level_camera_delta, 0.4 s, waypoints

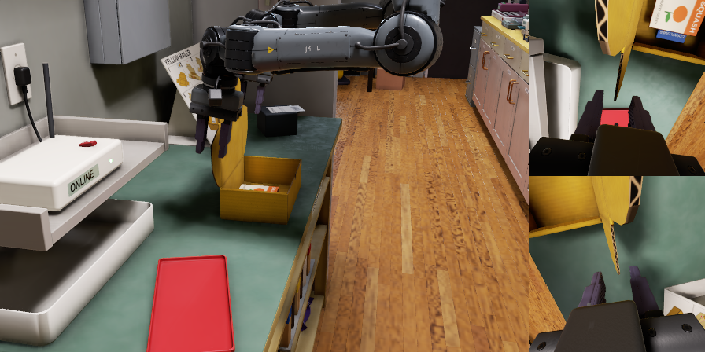R -39 363 1450, -14 99 3, -97 -15 18, 36. L -106 363 1102, -14 99 3, 97 15 -19, 36. Base. Camera 1350, 0 36 93, 100 0 0

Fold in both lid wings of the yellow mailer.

R496500484498500492464 L502500518498500492464 B500499500
